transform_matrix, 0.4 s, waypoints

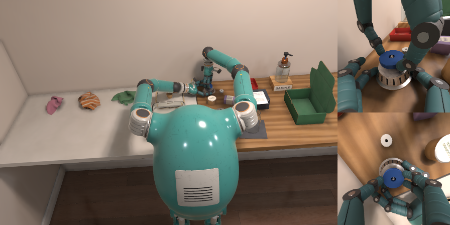R 648 -136 53, -2 -1 -100, -91 40 1, 40, tips 0 -31 145, 12 26 146, -12 27 146. L 645 -130 19, 24 -92 -31, -97 -21 -14, 78, tips 0 41 146, 12 -69 147, -12 -40 147. Base. Camera -953 38 1216, 76 5 -65, 0 -100 -8
right matrix: -0.403 -0.915 -0.018 0.648 -0.915 0.404 -0.013 -0.136 0.019 0.012 -1.000 0.053; gripper: 0.040; thumb: 0.000 -0.031 0.145; index: 0.012 0.026 0.146; middle: -0.012 0.027 0.146
left matrix: -0.061 -0.968 0.244 0.645 -0.337 -0.210 -0.918 -0.130 0.939 -0.138 -0.314 0.019; gripper: 0.078; thumb: 0.000 0.041 0.146; index: 0.012 -0.069 0.147; middle: -0.012 -0.040 0.147
base: 0.000 0.000 0.000

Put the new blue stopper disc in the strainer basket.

right matrix: -0.403 -0.915 -0.019 0.648 -0.915 0.404 -0.013 -0.136 0.019 0.012 -1.000 0.044; gripper: 0.025; thumb: 0.000 -0.023 0.144; index: 0.012 0.020 0.145; middle: -0.012 0.022 0.145
left matrix: -0.064 -0.968 0.243 0.644 -0.345 -0.207 -0.916 -0.131 0.936 -0.142 -0.321 0.013; gripper: 0.063; thumb: 0.000 0.031 0.145; middle: -0.012 -0.019 0.144
